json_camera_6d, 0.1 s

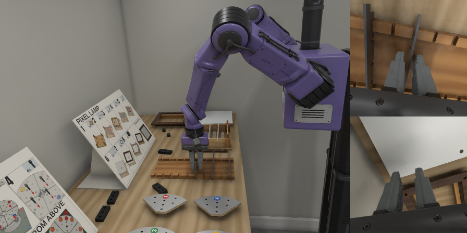R 161 -108 1488, 8 94 33, -33 34 -88, 23. L 81 180 985, 8 94 33, -98 2 19, 17. Base. Camera 531, -8 -94 -33
{"right": {"position": [0.161, -0.108, 1.488], "rotation": [0.940, 0.038, -0.338, -0.331, 0.337, -0.882], "gripper": 0.023}, "left": {"position": [0.081, 0.180, 0.985], "rotation": [-0.172, 0.339, -0.925, -0.982, 0.022, 0.190], "gripper": 0.017}, "base": [0.000, 0.000, 0.000]}

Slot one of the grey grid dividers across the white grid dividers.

{"right": {"position": [0.161, -0.108, 1.488], "rotation": [0.940, 0.038, -0.339, -0.331, 0.336, -0.882], "gripper": 0.023}, "left": {"position": [0.081, 0.180, 0.984], "rotation": [-0.173, 0.339, -0.925, -0.981, 0.022, 0.191], "gripper": 0.000}, "base": [0.000, 0.000, 0.000]}
